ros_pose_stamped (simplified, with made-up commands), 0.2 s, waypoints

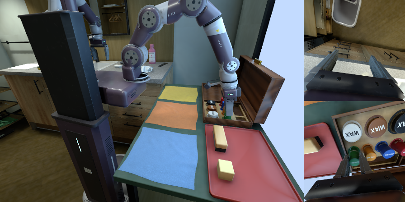R 136 -622 65, 1 -18 -98, 100 9 0, 30. L 307 214 256, -1 1 -100, -10 100 1, 94. Base. Camera -540 -509 431, 82 34 -45, 36 -93 -4
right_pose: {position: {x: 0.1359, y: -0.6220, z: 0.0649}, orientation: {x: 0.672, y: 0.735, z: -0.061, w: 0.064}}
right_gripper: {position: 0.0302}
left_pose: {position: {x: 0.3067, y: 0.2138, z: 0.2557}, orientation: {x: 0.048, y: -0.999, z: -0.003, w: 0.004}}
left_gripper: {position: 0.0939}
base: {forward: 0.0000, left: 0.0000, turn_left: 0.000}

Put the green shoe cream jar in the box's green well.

right_pose: {position: {x: 0.1360, y: -0.6229, z: 0.0598}, orientation: {x: 0.672, y: 0.735, z: -0.061, w: 0.065}}
right_gripper: {position: 0.0258}
left_pose: {position: {x: 0.3067, y: 0.2139, z: 0.2557}, orientation: {x: 0.048, y: -0.999, z: -0.003, w: 0.004}}
base: {forward: 0.0000, left: -0.0002, turn_left: 0.000}
